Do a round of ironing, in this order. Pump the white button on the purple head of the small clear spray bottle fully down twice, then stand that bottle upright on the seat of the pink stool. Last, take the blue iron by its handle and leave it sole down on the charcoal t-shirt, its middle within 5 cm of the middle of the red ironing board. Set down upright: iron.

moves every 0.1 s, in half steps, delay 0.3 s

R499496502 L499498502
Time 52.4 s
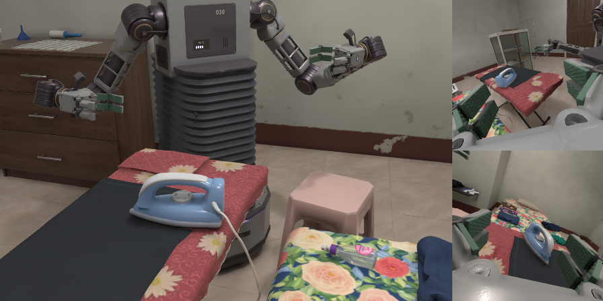C523 R410595545590507456458487410112e369621666 L574577602411507454454488588112e588617710

hold
L501502503
Re496510495 L501510503e501512498
Re493518493 L501516503e501520498
Re491524492 L499522502e502526497
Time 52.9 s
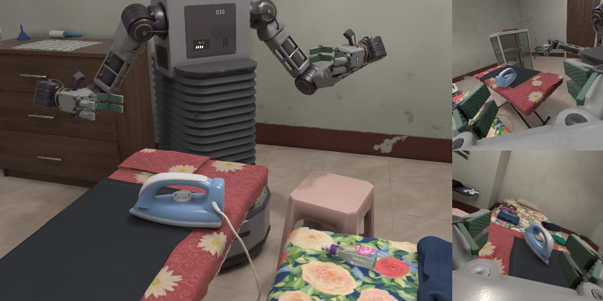C523 R410595545590507456458487410112e369621666 L574577602411507454454488588112e588618710

Re489524491 L499522502e502528497
Re489526488 L499528502e499532497
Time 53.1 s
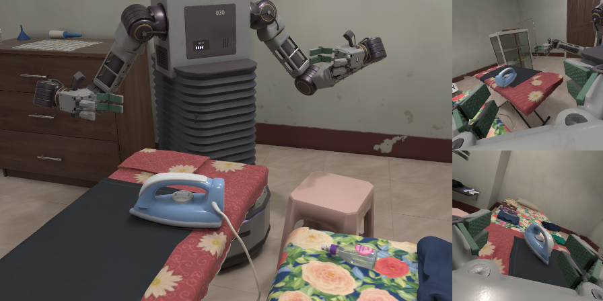C523 R410595545590507456458487410112e369621666 L575579602411507454454488588112e587618710

Re487530487 L501532503e499536497
R501494503e486532486 L502536501e501540498
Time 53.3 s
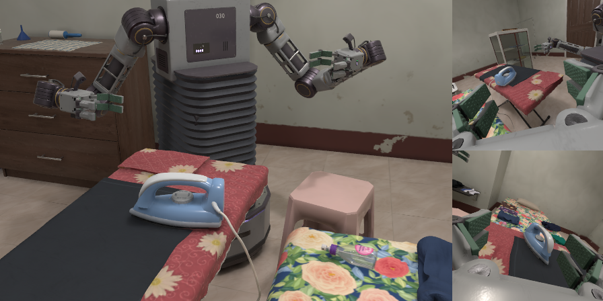C523 R410595545590507456458487410112e368623665 L574581602411507454454488588112e588621710

Re485536483 L502540501e501544498
Re485536483 L499540502e501544498
